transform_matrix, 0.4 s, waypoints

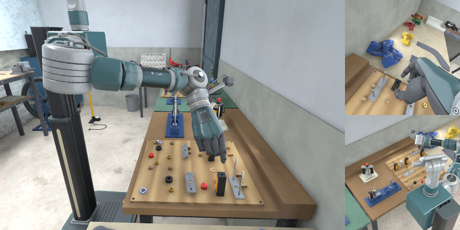R 603 -391 129, 32 3 -95, 10 -99 0, 20, tips 15 23 124, 15 72 125, 6 44 74, -10 40 66, -22 39 59. Base. Camera 498 -869 440, -6 92 -38, 100 7 1
matrix: 0.943 0.100 0.316 0.603 0.094 -0.995 0.035 -0.391 0.318 -0.003 -0.948 0.129; gripper: 0.020; thumb: 0.015 0.023 0.124; index: 0.015 0.072 0.125; middle: 0.006 0.044 0.074; ring: -0.010 0.040 0.066; little: -0.022 0.039 0.059
base: 0.000 0.000 0.000

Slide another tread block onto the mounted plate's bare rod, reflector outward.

matrix: 0.940 0.049 0.339 0.609 0.047 -0.999 0.012 -0.410 0.339 0.005 -0.941 0.089; index: 0.015 0.071 0.125; little: -0.021 0.039 0.059
